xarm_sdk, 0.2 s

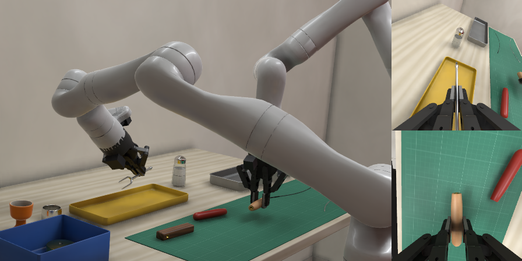R 426 -65 54, -4 3 -100, 100 2 -4, 18. L 711 57 97, -8 -75 -66, -95 -14 28, 5. Camera -153 1389 501, 46 -87 -18, -87 -48 7
right.set_servo_cartesian([425.7, -64.9, 54.0, -177.9, -1.8, 91.2])
right.set_gripper_position(183)
left.set_servo_cartesian([711.3, 57.3, 96.9, 156.6, -44.2, -64.5])
left.set_gripper_position(49)

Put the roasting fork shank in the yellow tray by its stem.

right.set_servo_cartesian([424.9, -64.2, 49.6, -180.1, 0.0, 89.8])
right.set_gripper_position(0)
left.set_servo_cartesian([711.1, 57.9, 72.3, 171.4, -45.9, -85.3])
left.set_gripper_position(0)
